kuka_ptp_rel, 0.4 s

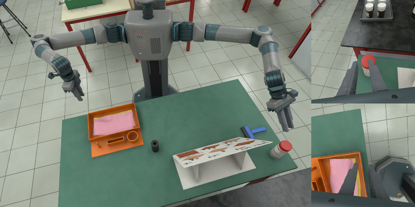R joints 106 69 -91 118 -79 99 -41, 494 -391 207, 1 0 -100, -100 0 -1, 26. L joints 116 77 -113 88 -118 61 -128, 683 725 224, 59 39 -71, 55 -84 0, 26. Torso joints 639. Base. Camera 1156 152 1096, -57 -8 -82, -6 100 -6

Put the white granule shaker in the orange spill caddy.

R: PTP_REL {A1 0.03, A2 -0.14, A3 0.00, A4 0.03, A5 0.02, A6 0.04, A7 0.17}
L: PTP_REL {A1 -0.09, A2 0.00, A3 -0.03, A4 -0.20, A5 0.11, A6 -0.19, A7 -0.12}
SET_base({forward 6.2, left 15.2, turn_left -1.82})
